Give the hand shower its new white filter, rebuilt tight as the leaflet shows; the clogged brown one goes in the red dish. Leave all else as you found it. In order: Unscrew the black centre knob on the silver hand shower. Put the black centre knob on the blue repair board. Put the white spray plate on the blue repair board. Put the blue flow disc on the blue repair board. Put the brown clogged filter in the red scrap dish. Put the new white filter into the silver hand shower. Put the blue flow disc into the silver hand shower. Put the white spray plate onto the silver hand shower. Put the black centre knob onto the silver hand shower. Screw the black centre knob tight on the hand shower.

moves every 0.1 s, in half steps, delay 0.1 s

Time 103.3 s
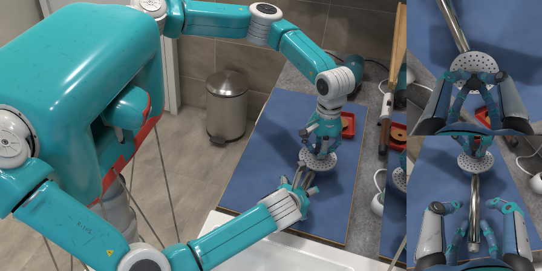C541 R554696412537564567540554426046t500464623i535500623m500524625r476500625e469661345 L574688448500600500403500523021t500517622i517500622m500482622r483500622e539627511

L497502501500612500500
L499502502500572500500
L497502501500528500500
L497502501500506500500
hold
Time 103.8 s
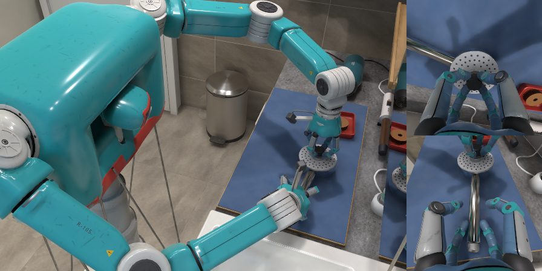C541 R554696412537564567540554426046t500464623i535500623m500524625r476500625e469661345 L574688448500600500436500577021t500517622i517500622m500482622r483500622e539626511

Lt500485492i479500489m500522487r522500488
L497500501t500495498i492500497m500508497r508500497
Lt500501500i501500500m500499500r499500500
Lt500502500i502500500m500498500r498500500
Lt500503500i503500500m500497500r497500500
Lt500504500i504500500m500496500r497500500
L500496500500492500500t500506500i506500500m500494500r494500500
L500492500500452500500m500496500
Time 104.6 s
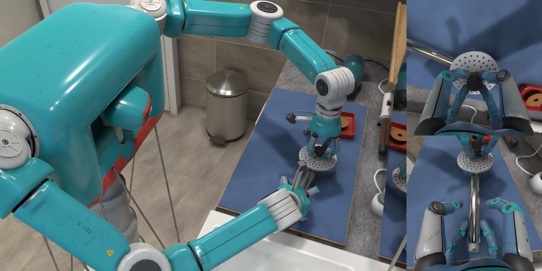C541 R554696412537564567540554426046t500464623i535500623m500524625r476500625e469661345 L574689448500600500436500577029t500521622i521500622m500479622r479500623e539626511

L498490499500408500500m500497501
L497492501500386500500t500502501i502500501
L497494501500380500500
L499496502500380500500
L497498501500382500500
